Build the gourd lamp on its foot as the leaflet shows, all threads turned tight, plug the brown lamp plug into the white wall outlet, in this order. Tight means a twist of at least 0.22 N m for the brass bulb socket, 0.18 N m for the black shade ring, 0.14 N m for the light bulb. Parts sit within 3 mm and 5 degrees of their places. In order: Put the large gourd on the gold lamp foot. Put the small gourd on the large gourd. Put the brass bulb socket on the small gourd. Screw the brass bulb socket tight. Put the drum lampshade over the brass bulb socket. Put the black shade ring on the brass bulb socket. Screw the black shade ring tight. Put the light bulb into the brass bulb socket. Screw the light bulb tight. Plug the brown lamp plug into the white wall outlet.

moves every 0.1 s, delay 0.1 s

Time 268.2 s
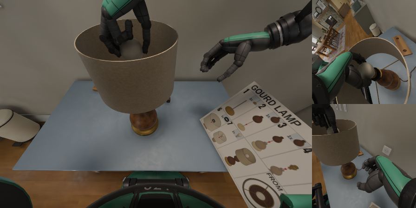C553 R545549319453582467442500582047t515516624i521578625m504578625r487578622l473580610e626530246 L484532317500600500600500500052t516486625i524419625m506420625r490460561l479460556e444471269 E500545

L499500499500553500500
L500500499500553500500t499482497r500499497l500499498e457504490
L500500500500554500500e450515497
L500500500501554500500
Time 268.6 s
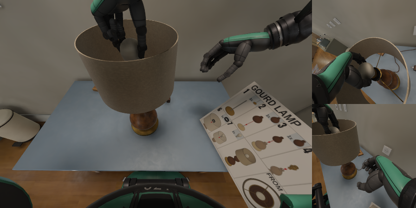C553 R545549319453582467442500582047t515516624i521578625m504578625r487578622l473580610e626530246 L484532317500600500572500431052t515486624i524419625m506420625r490460558l479460553e427472266 E500545

L499500500501553500500r500499499l500499498
L499500500501553500500
L499500501500553500500
L499501501500553499500r499499499e459537494
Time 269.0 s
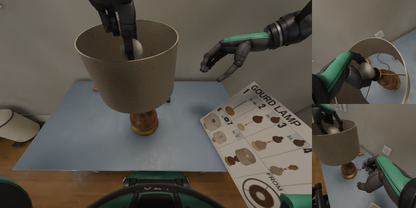C553 R545549319453582467443500582047t515516624i521578625m504578625r487578622l473580610e626530246 L484533317499600500503500400052t514486624i524419625m506420625r490459557l478459551e405483266 E500545

L499501502500553499500
L499500502500553499500
L498500502499553499500
L498501502499553499500e494525511
